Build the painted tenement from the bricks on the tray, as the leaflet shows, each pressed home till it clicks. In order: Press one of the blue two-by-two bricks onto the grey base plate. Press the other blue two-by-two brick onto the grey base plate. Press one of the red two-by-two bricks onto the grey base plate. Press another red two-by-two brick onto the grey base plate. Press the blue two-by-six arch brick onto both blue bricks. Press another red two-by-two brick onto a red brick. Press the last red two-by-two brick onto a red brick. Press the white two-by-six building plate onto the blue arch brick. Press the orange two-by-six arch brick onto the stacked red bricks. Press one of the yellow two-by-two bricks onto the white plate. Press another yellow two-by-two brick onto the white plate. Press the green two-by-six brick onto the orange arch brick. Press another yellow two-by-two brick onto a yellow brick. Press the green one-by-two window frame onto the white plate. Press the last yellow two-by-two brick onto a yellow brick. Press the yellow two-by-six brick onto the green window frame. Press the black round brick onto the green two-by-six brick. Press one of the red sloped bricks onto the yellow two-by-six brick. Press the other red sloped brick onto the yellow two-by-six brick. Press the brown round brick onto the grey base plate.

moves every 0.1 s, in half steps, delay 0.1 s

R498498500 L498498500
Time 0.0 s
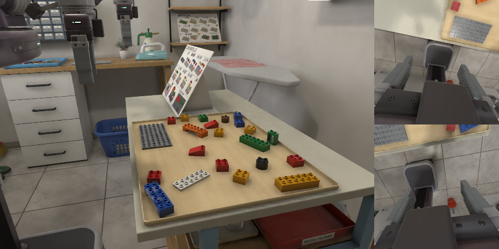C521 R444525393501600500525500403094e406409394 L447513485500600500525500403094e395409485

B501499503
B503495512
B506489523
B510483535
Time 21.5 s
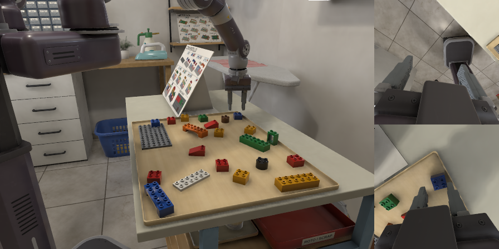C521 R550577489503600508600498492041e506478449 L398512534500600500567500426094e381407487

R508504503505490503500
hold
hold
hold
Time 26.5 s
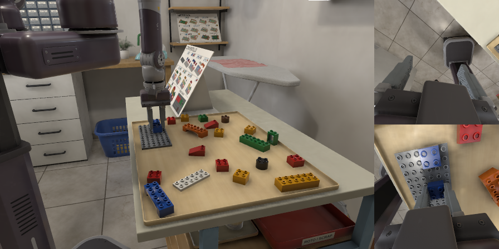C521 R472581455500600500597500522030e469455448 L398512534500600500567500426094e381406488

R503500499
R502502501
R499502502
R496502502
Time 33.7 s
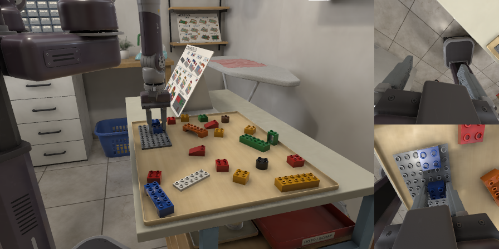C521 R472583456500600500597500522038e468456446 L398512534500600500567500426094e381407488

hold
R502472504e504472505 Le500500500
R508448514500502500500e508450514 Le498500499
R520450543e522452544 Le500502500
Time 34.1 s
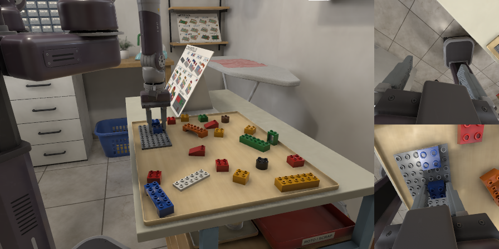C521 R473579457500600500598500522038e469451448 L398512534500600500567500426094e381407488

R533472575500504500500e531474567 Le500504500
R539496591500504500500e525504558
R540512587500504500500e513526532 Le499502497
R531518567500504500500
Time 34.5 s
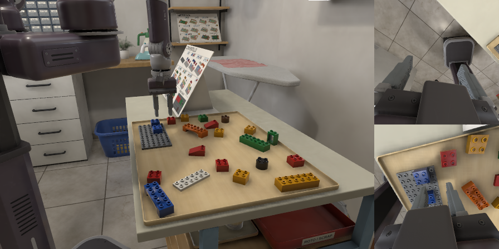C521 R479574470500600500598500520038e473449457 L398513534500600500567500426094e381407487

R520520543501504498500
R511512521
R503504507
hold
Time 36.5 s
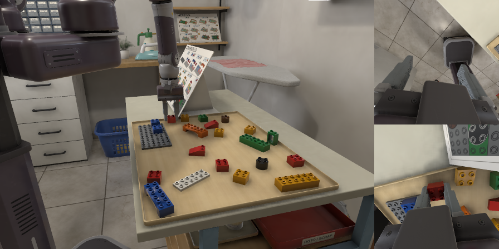C521 R483580480500600501599500516030e475456461 L398512534500600500567500426094e381407487

R481454429498496499500
R475472409497496501500e496462465
R473490400499496502500e498482461
R475500401500494500500
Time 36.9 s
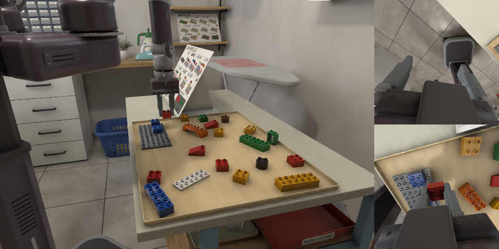C521 R479574466500600500598500518030e474449455 L398512534500600500567500426094e381407487

R476504411
R480510431499496502500
R486514451499496502500
R493510474
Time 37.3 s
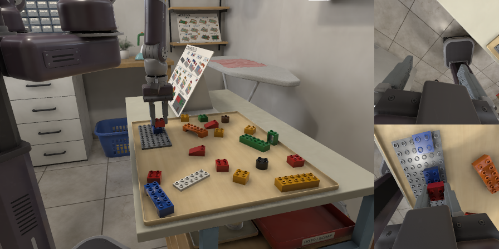C521 R475576448499600500598500522030e476449449 L398512534500600500567500426094e381408487

R496504491
hold
hold
R501518498
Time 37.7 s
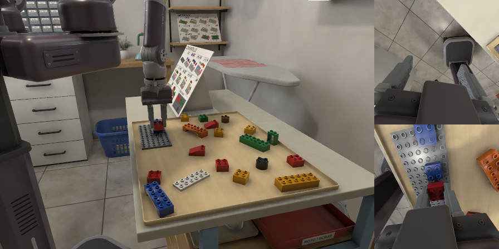C521 R474577447499600500598500522030e476450449 L398512534500600500567500426094e381408487

R501536498
R500532500
R499516502
R498504499
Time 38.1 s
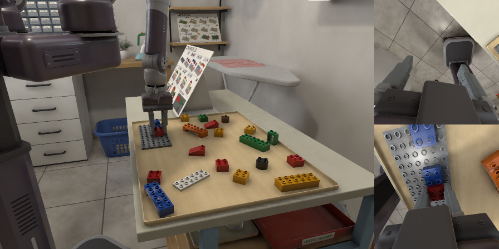C521 R475583448499600500598501522030e477455451 L398512534500600500567500426094e381408487

R500502496
R501502498
R502502501
R499502502
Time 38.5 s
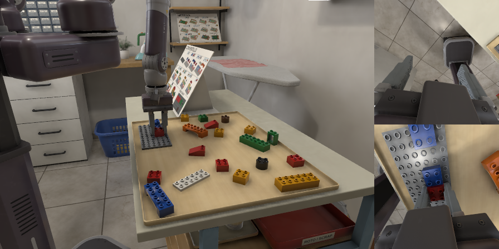C521 R475583448499600500598501522030e477456451 L398512534500600500567500426094e381408487

R497502501
R496502500
R495502497
R499502494
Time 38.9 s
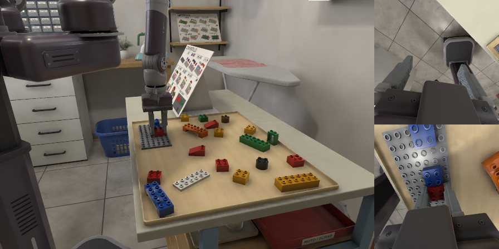C521 R474583448500600500598500522030e476456451 L398512534500600500567500426094e381408487

R502504494
R500508496
R499514497
R499518497
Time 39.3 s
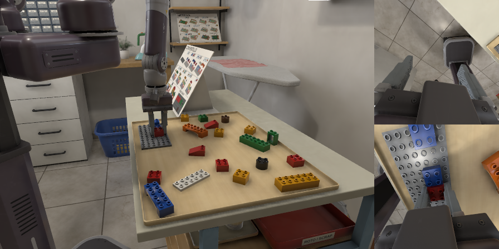C521 R474583448500600500598500522030e477456451 L398512534500600500567500426094e381407487

R499520497
R499514497
R499508497500500500510
R499506497500500500508
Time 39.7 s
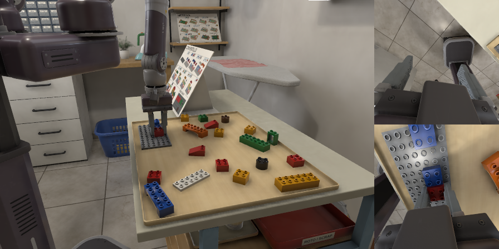C521 R474583448500600500598500522040e476456451 L398513534500600500567500426094e381408487

hold
hold
hold
hold
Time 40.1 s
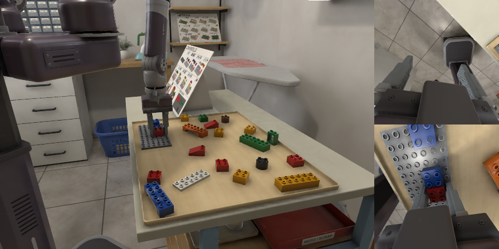C521 R474584448500600500598500522038e476457451 L398512534500600500567500426094e381407487

hold
hold
hold
R500494500
R500490500500500500503
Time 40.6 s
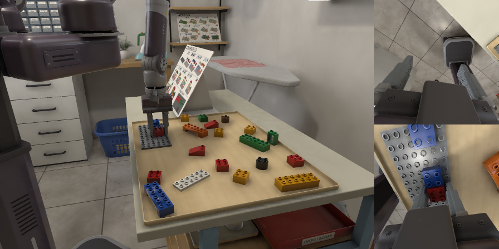C521 R474584448500600500598500522038e476457451 L398512534500600500567500426094e381407487

R500492500
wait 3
R499500497
R499500497500500500477
hold
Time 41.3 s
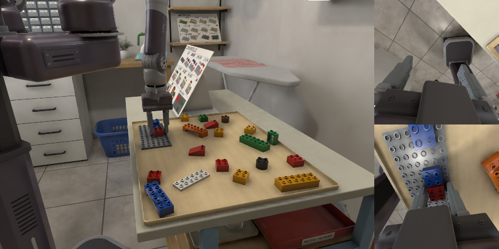C521 R475583448500600500598500522041e476456451 L398512534500600500567500426094e381407487

hold
hold
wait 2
R498496499
R497496498
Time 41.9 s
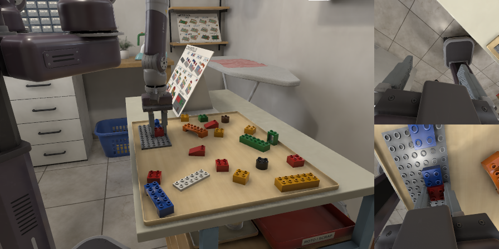C521 R474583448500600500598500522030e476456451 L398512534500600500567500426094e381407487

R497500498
R498504499
R499504497
R500502496
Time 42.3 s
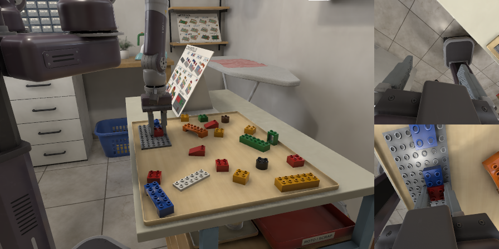C521 R474583448500600500598500522030e476456451 L398512534500600500567500426094e381407487

R502500497
R503500499
R501502503
R496502502
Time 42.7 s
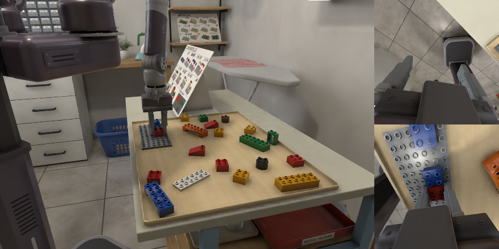C521 R474583448500600500598500522030e476456451 L398512534500600500567500426094e381408487

R496502500
R495502497
R499502494
R502502494
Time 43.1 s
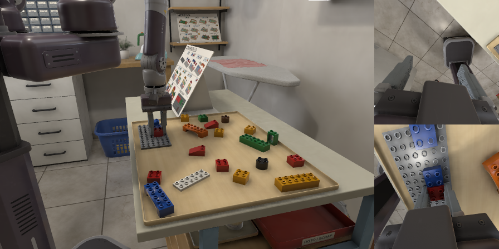C521 R474583448500600500598500522030e476456451 L398512534500600500567500426094e381408487

R502508497
R500514500
R500516500
R500514500
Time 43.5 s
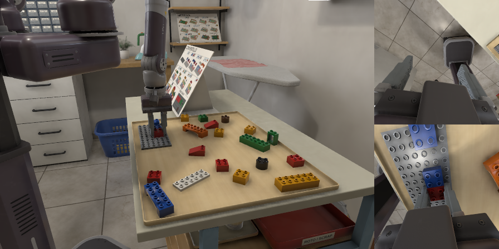C521 R474584448500600500598500522030e476457451 L398512534500600500567500426094e381407487

R500516500
R500514500
R500508500
R500500500500500500510
R500500500500500500508
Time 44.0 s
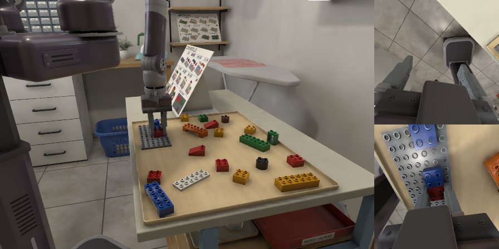C521 R474584448500600500598500522030e476457451 L398513534500600500567500426094e381408487

hold
R499498497
hold
hold
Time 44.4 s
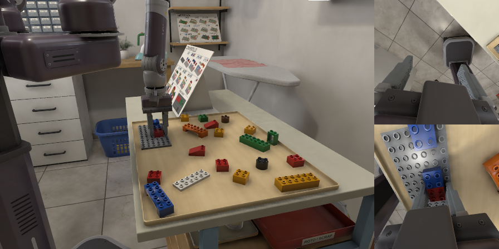C521 R474584448500600500598500522038e476457451 L398512534500600500567500426094e381407487

hold
R503474495500502500500
R510450488
R531446463500506500500
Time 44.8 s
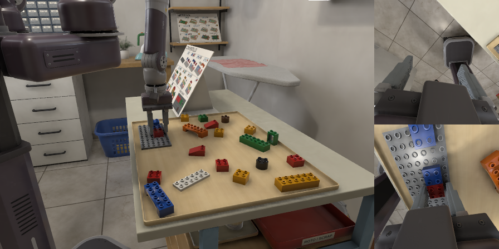C521 R475580448500600500598500521038e476455451 L398512534500600500567500426094e381408487

R551458438500508500507
R564474425500508500500
R570486419500508500500
R570494419498508499500
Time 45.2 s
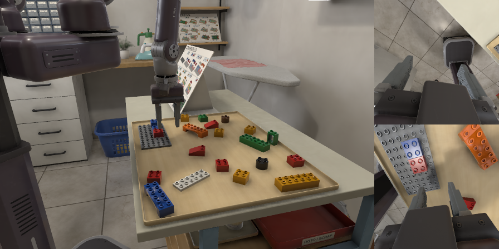C521 R488573432499600501599500515045e490446434 L398512534500600500567500426094e381408487

R570498419498508499500
R570498419498510499500
R570498419498510499500
R572500420498508499500
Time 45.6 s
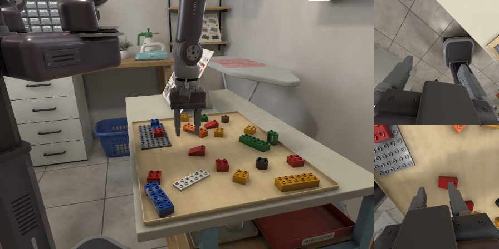C521 R503572415499600501600501509045e501445414 L398512534500600500567500426094e381408487

R571502422498508499500e545504425 Le500498500
R569508425498508499500e554510433 Le502500501
R563514431498508499500e548516438 Le501500498
R545524448499510497500e535526456
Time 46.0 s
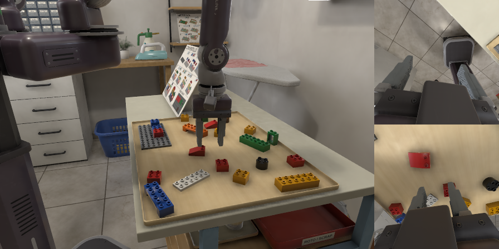C521 R517574399499600500600501503045e511447399 L398512534500600500567500426094e381408487

R525530471499508497500e528532475
R510520488e519522488 Le501500503
R502506497500502500500
hold
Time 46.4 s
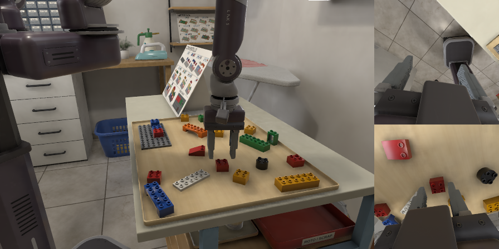C521 R521579395499600500600501499045e515451396 L399512534500600500567500426094e381407487

hold
hold
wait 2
R497498501
hold
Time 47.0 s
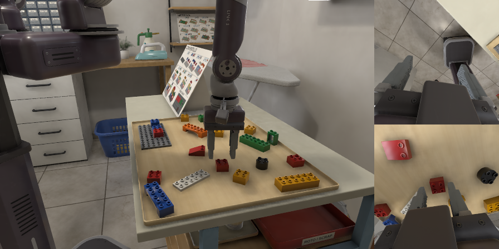C521 R521578395499600500600501499045e515451396 L398512534500600500567500426094e381407487

hold
hold
R500506496
R502514494501498498500
R502524497
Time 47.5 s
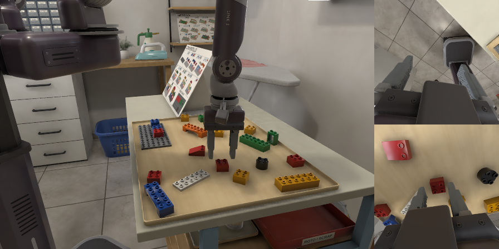C521 R521580395499600500600501499045e516453395 L398512534500600500567500426094e381407487

R501528498
R498522499
R498514499
R496506500
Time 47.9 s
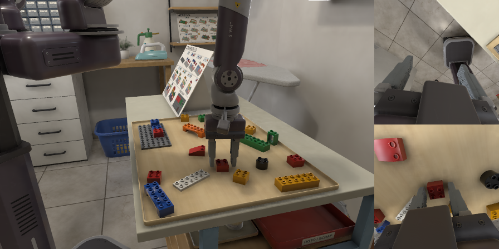C521 R522585395500600500600500500045e517458395 L399512534500600500567500426094e381407487

hold
R498498499
R498498499498500499473
hold
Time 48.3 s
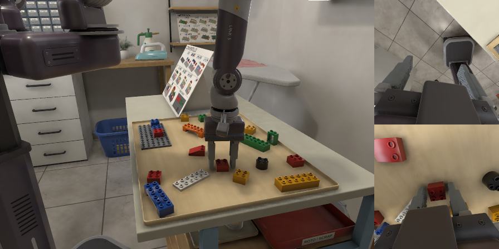C521 R522586395500600500600500500045e517458395 L398512534500600500567500426094e381407487

R498498499500500500500
hold
R497494501
R491478506
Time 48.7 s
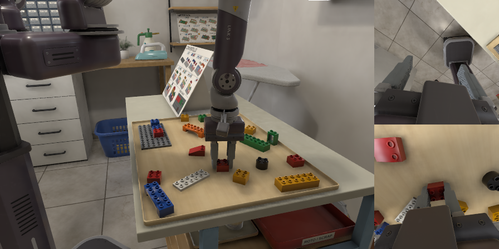C521 R522585395500600500600500500030e517458395 L398512534500600500567500426094e381407487

R479460515500498500500
R457458534500494500500
R436468552500492500500
R424480561500490500500
